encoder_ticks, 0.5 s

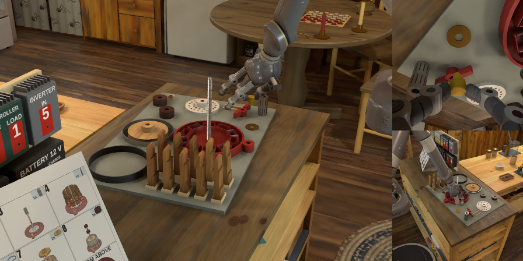R joints -23 31 -31 132 32 -1 -78, 547 -109 120, 36 -28 -89, 70 72 6, 16, tips 0 -20 175, 30 94 176, 0 19 177, -30 95 176. Torso joints 841. Base. Camera 78 1393 806, 36 -81 -46, -91 -41 1
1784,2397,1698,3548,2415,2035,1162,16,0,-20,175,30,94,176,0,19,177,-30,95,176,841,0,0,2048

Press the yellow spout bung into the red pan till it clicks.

1471,2461,1470,3583,2418,2146,1374,2,0,10,160,30,95,176,0,-26,150,-30,94,176,840,0,0,2048
